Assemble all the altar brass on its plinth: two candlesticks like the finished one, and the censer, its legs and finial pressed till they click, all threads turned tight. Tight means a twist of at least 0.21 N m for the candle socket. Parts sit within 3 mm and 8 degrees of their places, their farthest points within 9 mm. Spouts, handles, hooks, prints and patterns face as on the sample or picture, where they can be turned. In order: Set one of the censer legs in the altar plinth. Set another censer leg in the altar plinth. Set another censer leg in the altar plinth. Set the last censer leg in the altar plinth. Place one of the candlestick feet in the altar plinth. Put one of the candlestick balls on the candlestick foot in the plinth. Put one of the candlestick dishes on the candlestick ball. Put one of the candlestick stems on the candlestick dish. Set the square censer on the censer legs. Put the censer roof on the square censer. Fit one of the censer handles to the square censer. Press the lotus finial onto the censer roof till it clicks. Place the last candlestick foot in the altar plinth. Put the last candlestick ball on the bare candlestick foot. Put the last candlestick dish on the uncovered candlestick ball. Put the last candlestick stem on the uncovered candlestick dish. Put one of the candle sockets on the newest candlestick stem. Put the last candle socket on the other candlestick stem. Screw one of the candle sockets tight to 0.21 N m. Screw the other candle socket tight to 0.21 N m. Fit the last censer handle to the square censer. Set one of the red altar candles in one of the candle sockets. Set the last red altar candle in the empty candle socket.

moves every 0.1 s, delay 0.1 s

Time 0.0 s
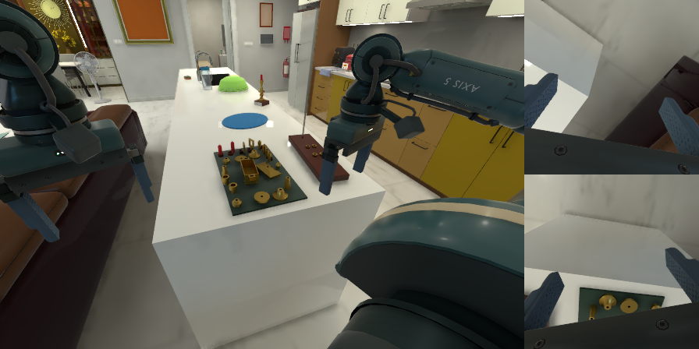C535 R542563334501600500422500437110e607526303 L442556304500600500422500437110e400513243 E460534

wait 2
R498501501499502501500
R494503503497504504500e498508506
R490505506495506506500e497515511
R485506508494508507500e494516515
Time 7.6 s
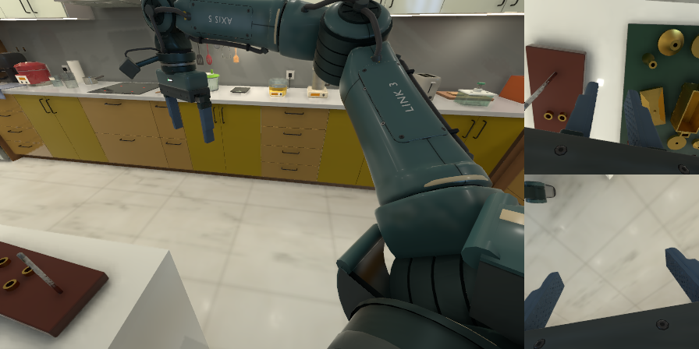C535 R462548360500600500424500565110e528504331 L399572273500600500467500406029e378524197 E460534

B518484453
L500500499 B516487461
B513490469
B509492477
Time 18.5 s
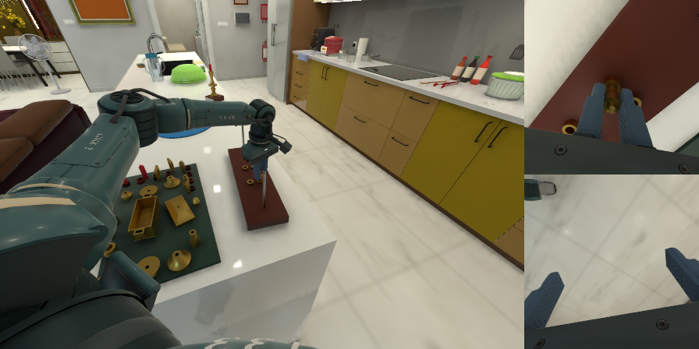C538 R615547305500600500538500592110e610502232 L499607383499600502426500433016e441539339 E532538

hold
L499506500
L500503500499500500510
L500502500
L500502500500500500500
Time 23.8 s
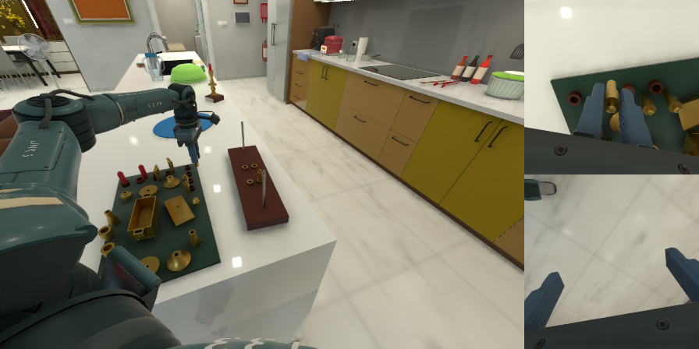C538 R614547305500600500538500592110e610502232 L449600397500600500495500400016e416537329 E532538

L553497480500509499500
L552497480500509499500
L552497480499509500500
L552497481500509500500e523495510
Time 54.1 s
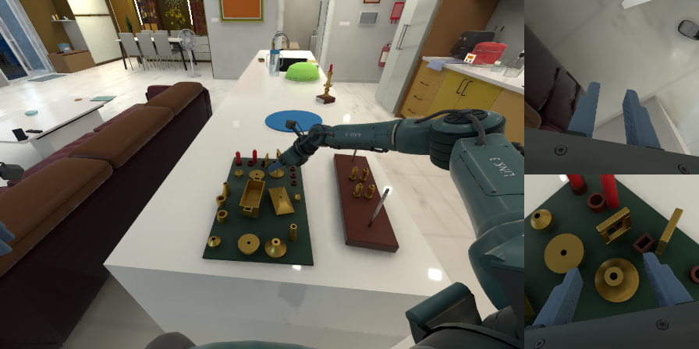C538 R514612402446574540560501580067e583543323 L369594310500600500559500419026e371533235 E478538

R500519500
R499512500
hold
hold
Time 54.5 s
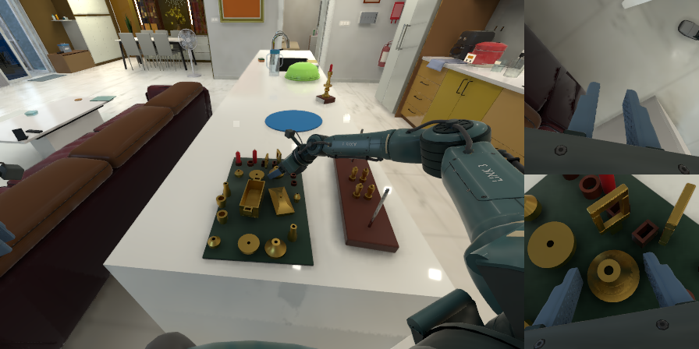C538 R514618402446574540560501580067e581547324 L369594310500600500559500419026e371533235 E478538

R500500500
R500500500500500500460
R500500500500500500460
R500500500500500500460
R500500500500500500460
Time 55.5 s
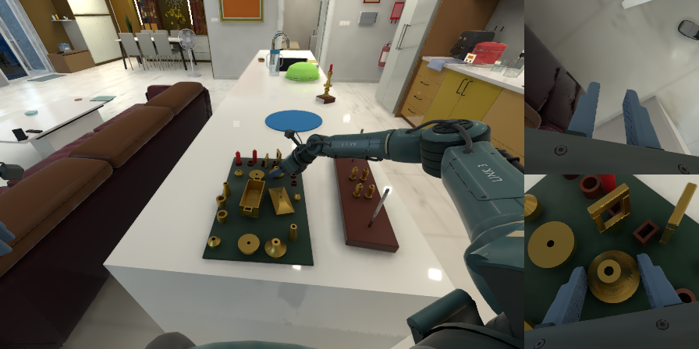C538 R514617402446574540560501580054e582546324 L369594310500600500559500419026e371533235 E478538

R513465502500503500500
R524460504500506500500
R536464507500509501500
R543469508500511501500
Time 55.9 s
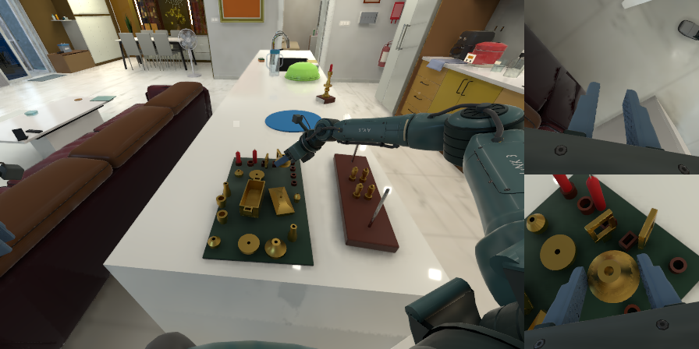C538 R524602404449574544566501575054e589537320 L369594310500600500559500419026e371533235 E478538

R546472508500512500500
R546472508500512500500e520486485
R547473508500512500500e519489485
R547473509500512500500e517491485
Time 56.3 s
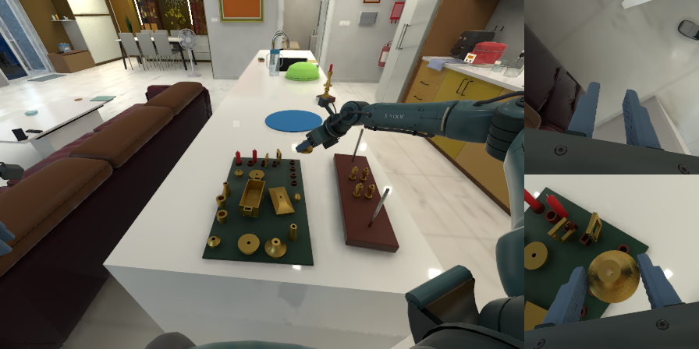C538 R543591407457574552578502562054e598532313 L369593310500600500559500419026e371533235 E478538

R547474508500512500500e516497487
R546473508501512500500e515500488
R546473508501512500500
R547473508500512500500
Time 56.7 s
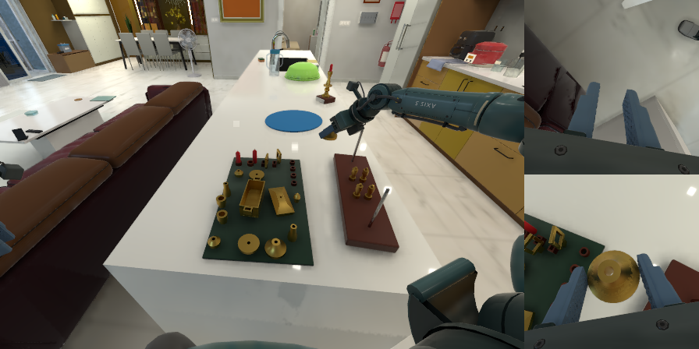C538 R563580410467574559588502548054e605531308 L369594310500600500559500419026e371533235 E478538

R548474508500512500500
R546480507500512500500
R544489507500511500500
R534500506500508500500
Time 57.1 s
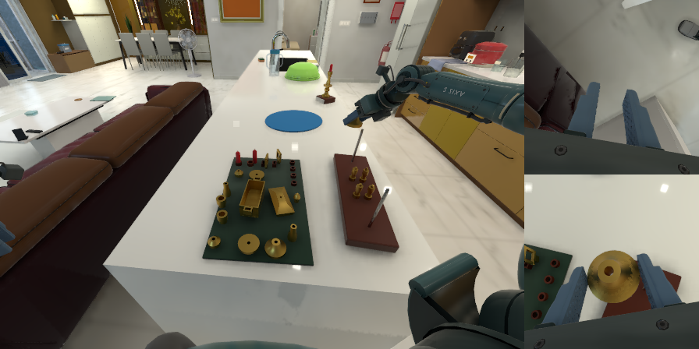C538 R584572413478574563595502530054e607531305 L369594310500600500559500419026e371533235 E478538

R519511503501505500500
R508513501
hold
R500500500500500500500
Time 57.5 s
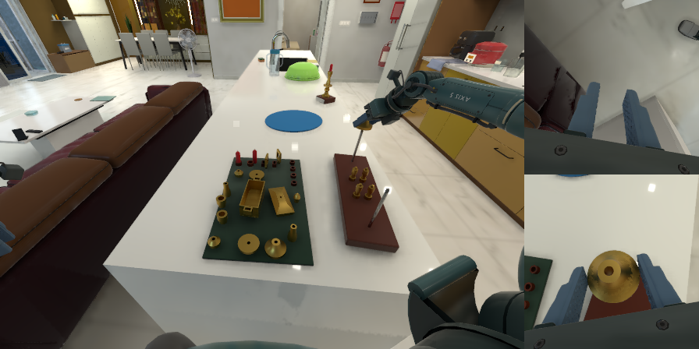C538 R588576414480574564596502528054e608532304 L369594310500600500559500419026e371533235 E478538

hold
hold
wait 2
R498498499
hold
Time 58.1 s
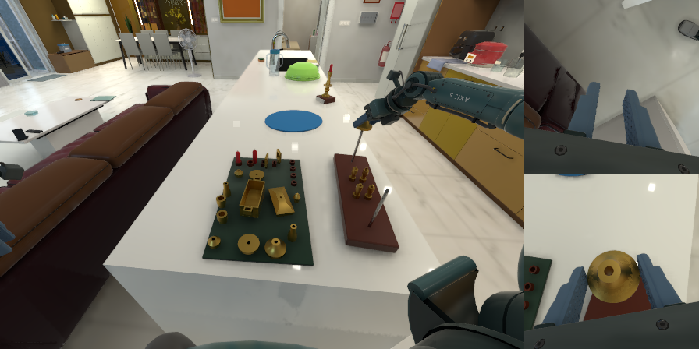C538 R588577414480574564596502528054e608532305 L369594310500600500559500419026e371533235 E478538

hold
hold
R501500500
R502502499
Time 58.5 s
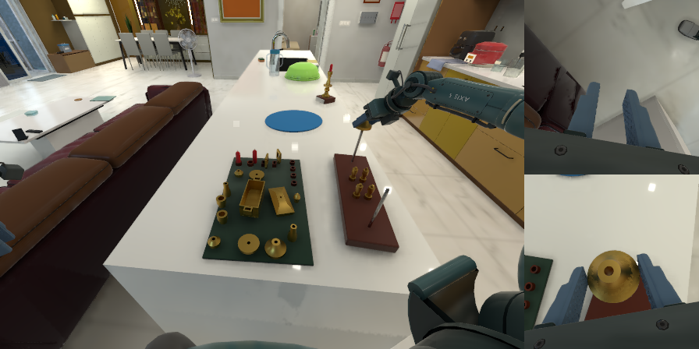C538 R588577414480574564596502528054e608532305 L369594310500600500559500419026e371533235 E478538

R502503499501500499500
R501504499
R500505500500500500500
R500505500
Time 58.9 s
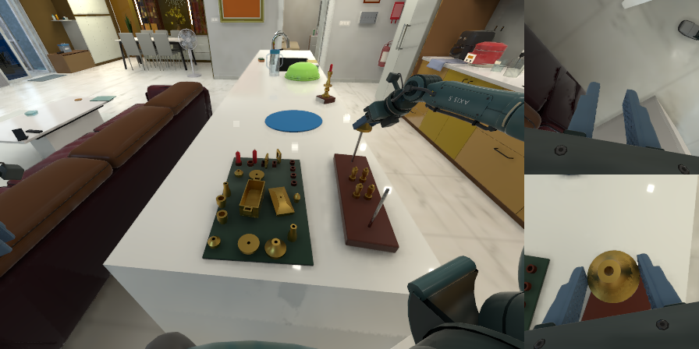C538 R588579414481574564596501527054e608533304 L369594310500600500559500419026e371533235 E478538

R500503500
R500503499
R500504499
R500505500
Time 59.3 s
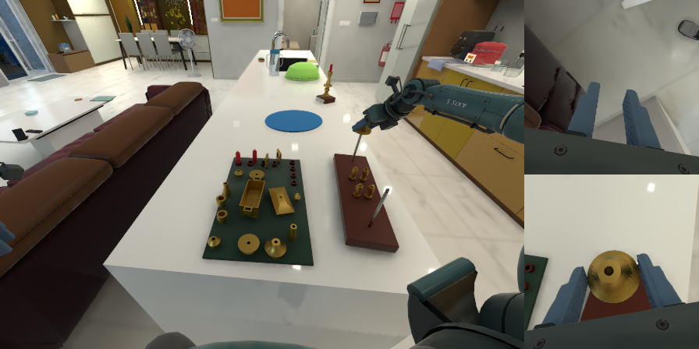C538 R588581414481574564596501527054e608534304 L369594310500600500559500419026e371533235 E478538

R500504500
hold
hold
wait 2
R500507499
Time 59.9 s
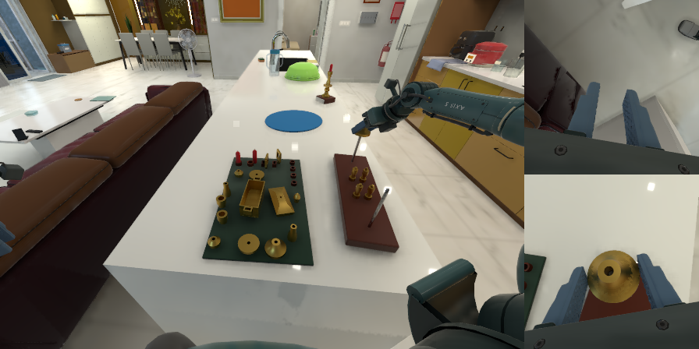C538 R588582414481574564596501527054e608534305 L369594310500600500559500419026e371533235 E478538

R500517499
R500529499
R500536500e496507505
R500540500e494507507
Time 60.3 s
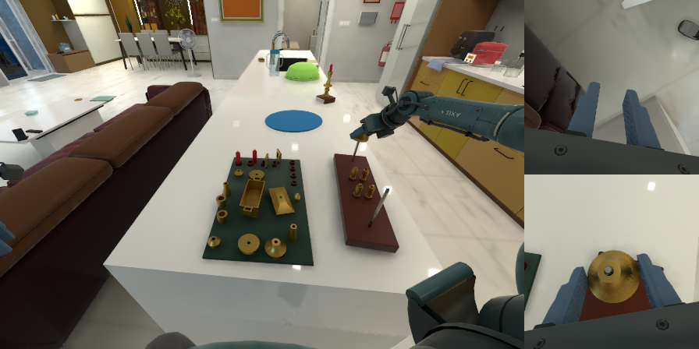C538 R588593414481574564596501527054e607537306 L369594310500600500559500419026e371533235 E478538

R500539499
R500535499
R501528500
R500519499
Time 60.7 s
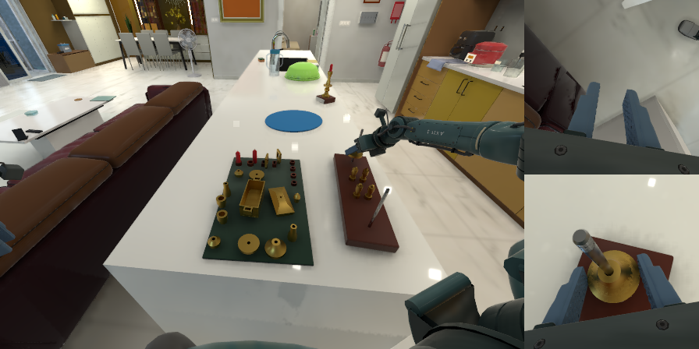C538 R588607414481574564596501527054e604541309 L369594310500600500559500419026e371533235 E478538

R500512499500500499510
R500505500500500499509
hold
R500501499500500500500
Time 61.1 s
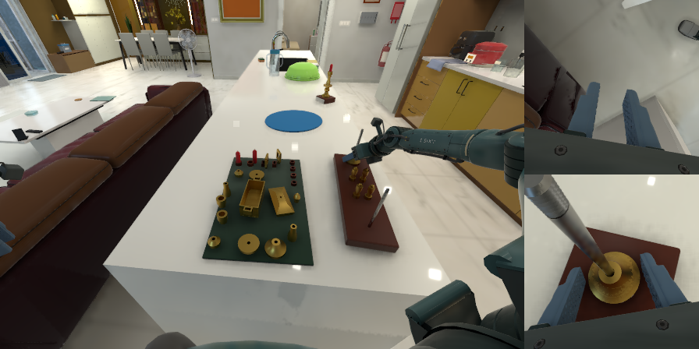C538 R589611414482574565596500527063e604542310 L369594310500600500559500419026e371533235 E478538

hold
hold
hold
R502494495
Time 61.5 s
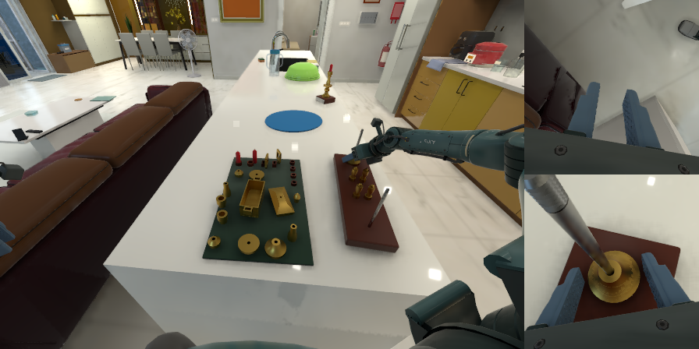C538 R589612414482574565596500527063e604542309 L369594310500600500559500419026e371533235 E478538

R503486489
R504477484
R501472483
R488477483499498500500
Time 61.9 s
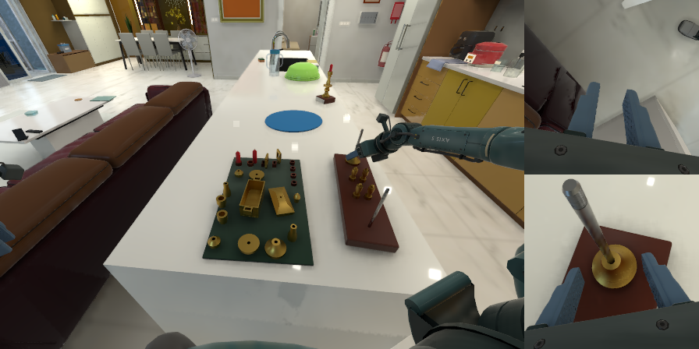C538 R589603408482574565596500527063e610539303 L369594310500600500559500419026e371534235 E478538

R473486482498495500500
R460495479497493500500
R453499475497492499481
R449500473497492499500
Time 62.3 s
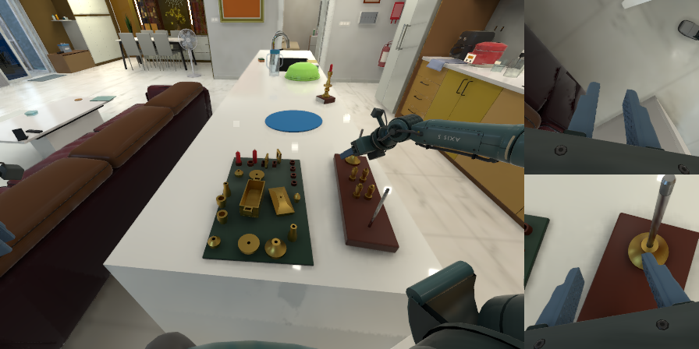C538 R574600399477576560593500536059e613538299 L369594310500600500559500419026e371533235 E478538

R448499473497492499500
R448500475496492499500
R447500477496492499500
R446500483497492499500
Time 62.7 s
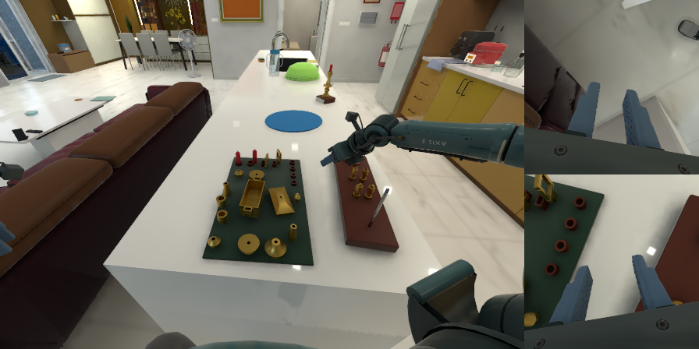C538 R552599388471580553589501546044e611536302 L369594310500600500559500419026e371533235 E478538

R445500489497492499500
R444500496497492498500
R444500502497492498500
R445499508498493499500e459490530
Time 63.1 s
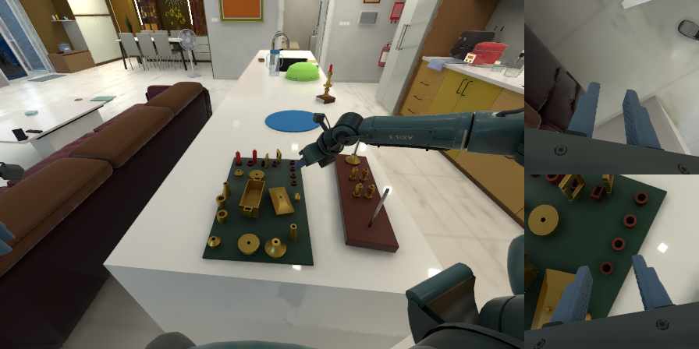C538 R528599387468582547583501556044e599533313 L369594310500600500559500419026e371533235 E478538

R446500512498493499500
R446499514498493499500
R446500513498494499500
R446501514498494498500
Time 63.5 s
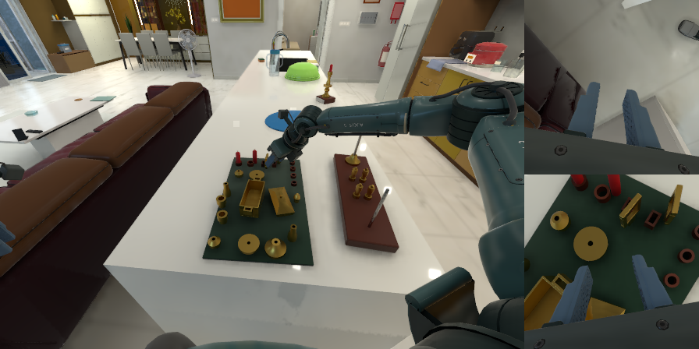C538 R505599392465584540577501564044e579532324 L369594310500600500559500419026e371534235 E478538

R447503514498494498500
R448509513498494499500
R453516512499494499500
R469522508500496499500
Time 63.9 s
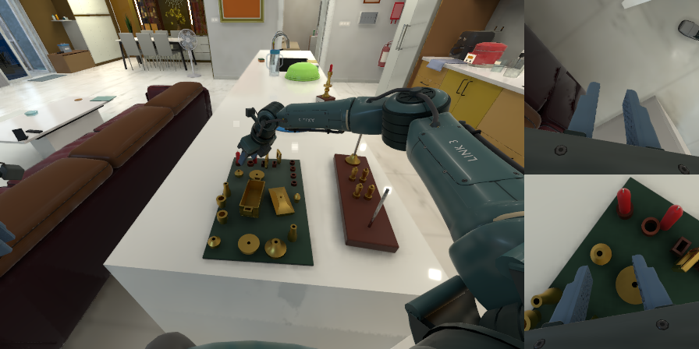C538 R484603398464587534571502571044e557537330 L370594310500600500559500419026e371534235 E478538

R484522504
R496514502
R500505501500500500500
hold
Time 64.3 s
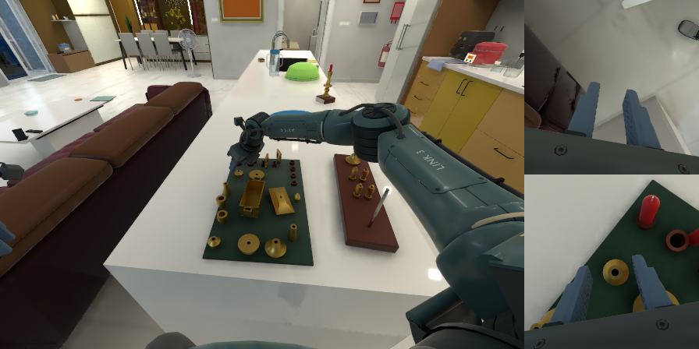C538 R480609399464587534570501572044e551542330 L369594310500600500559500419026e371534235 E478538

hold
R500510501
R500520501501499500500
R499523500
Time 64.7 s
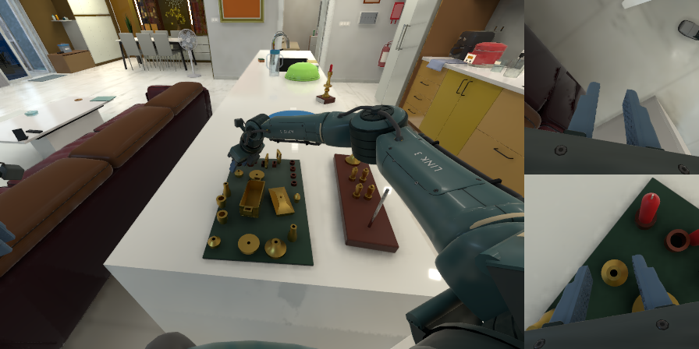C538 R480613399463587534569501572044e550544330 L369594310500600500559500419026e371534235 E478538

R500518500
R500510500
hold
hold
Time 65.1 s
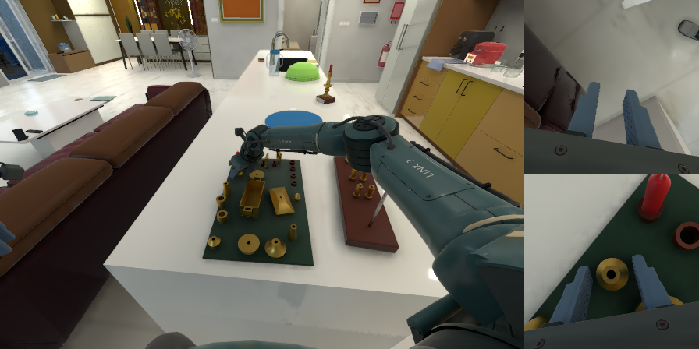C538 R480618400463586534569501572044e549547330 L369594310500600500559500419026e371534235 E478538

R500500500500500499460
R500500500500500499460
R500500500500500500460
hold
R500498500
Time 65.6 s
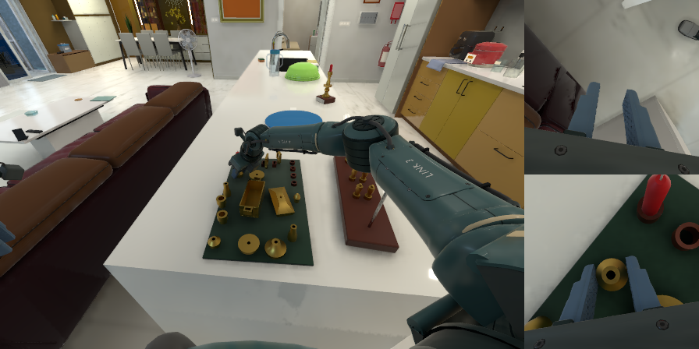C538 R480618400464587534569500572031e549547330 L369594310500600500559500419026e371534235 E478538

R500491500
R502482501500501500500
R510472502500502500500e512480501
R521467503500504500500e521474499
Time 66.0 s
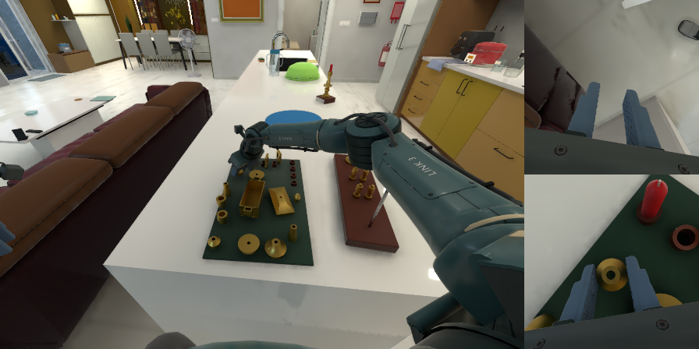C538 R481612400464587535570500571031e552543330 L370594310500600500559500419026e371534235 E478538

R536469505500507500500e531477498
R547476507500510500500e536482496
R553480508500511500500
R552482507499511500500
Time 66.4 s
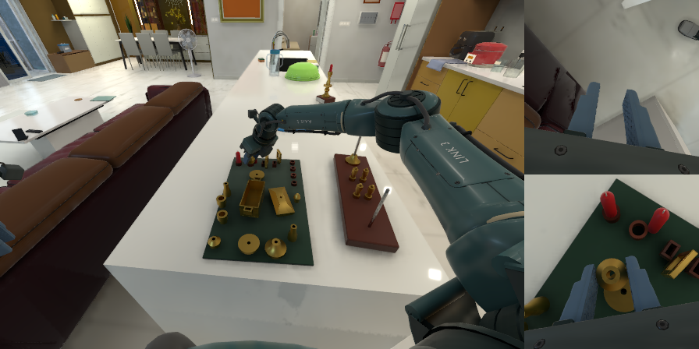C538 R496601402468587539577500563031e566534328 L369594310500600500559500419026e371534235 E478538

R553483508500511500500
R553483508500511500500
R553483508500511500500
R552482508500511500500
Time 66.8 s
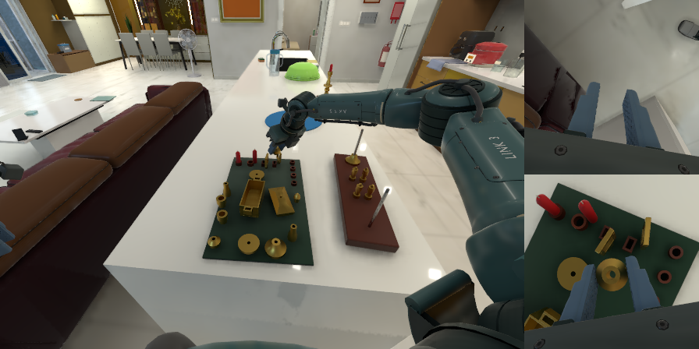C538 R521593405475587543588501548031e580531324 L369593310500600500559500419026e371533235 E478538

R553483507500511500500
R553482508500511500500e523493487
R553482508500511500500
R552482507500511500500
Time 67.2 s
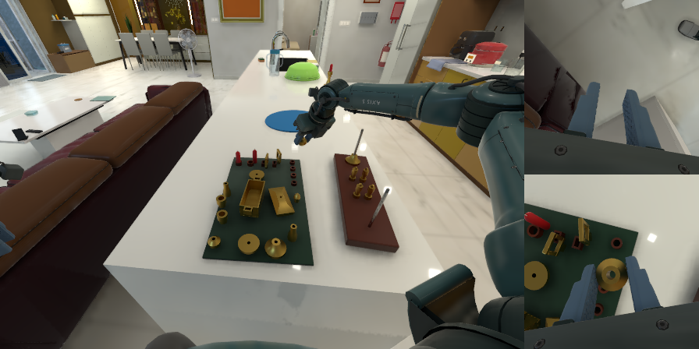C538 R541587408481587546593501535031e590528318 L369593310500600500559500419026e371533235 E478538

R553483507500511500500
R553482508500511500500
R553483508500511499500
R553483507500511499500
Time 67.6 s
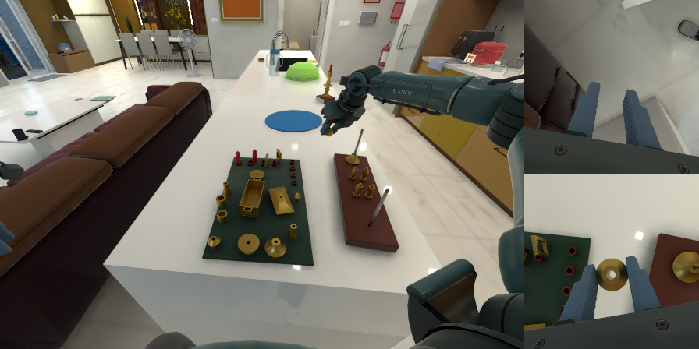C538 R566579411490587549598501518031e596528314 L369593310500600500559500419026e371533235 E478538

R552484507500511500500
R549486506500510500500
R536495505500508500500e502499497
R521504503500505500500e500499500
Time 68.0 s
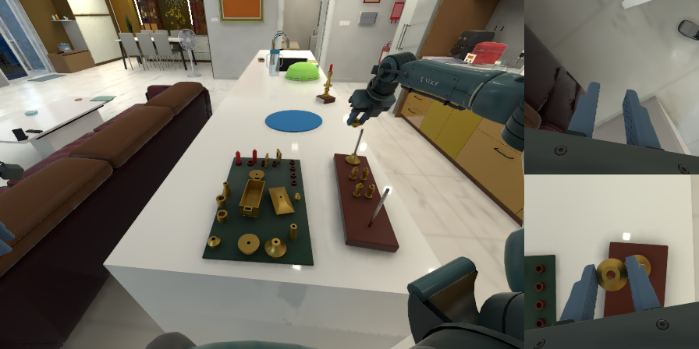C538 R585574413496587549600501505031e599528312 L369593310500600500559500419026e371533235 E478538

R509505502
hold
hold
hold
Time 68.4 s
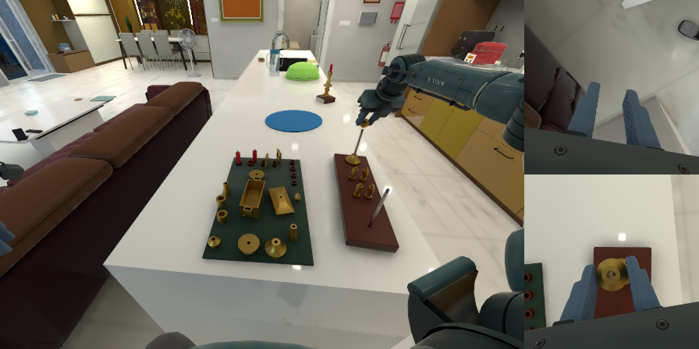C538 R588576414498587549600501502031e598528312 L369594310500600500559500419026e371533235 E478538

R500501499500500499500
R500503499
R500504499501500499500
R500504500
R500504500
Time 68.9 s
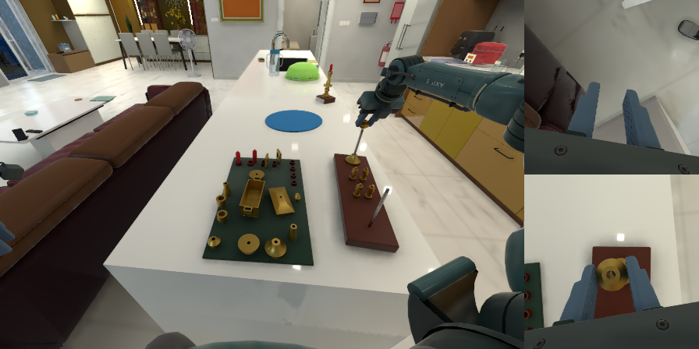C538 R588577413499587550600500502031e599529312 L369594310500600500559500419026e371533235 E478538

R500504500
R500504500
R500504500
R500504500
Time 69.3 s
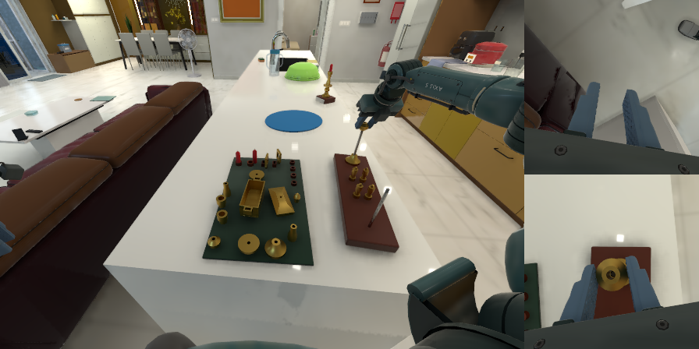C538 R589579413499587550600500502031e599529312 L369594310500600500559500419026e371533235 E478538

R500505499
R500505499
R500504500
R500504500
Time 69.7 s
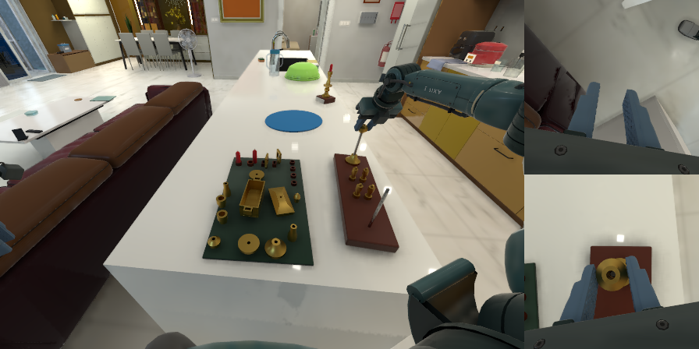C538 R589581413499586550600500502031e600530312 L369594310500600500559500419026e371533235 E478538

hold
hold
R501504500
R502502500498500501500
R502501500
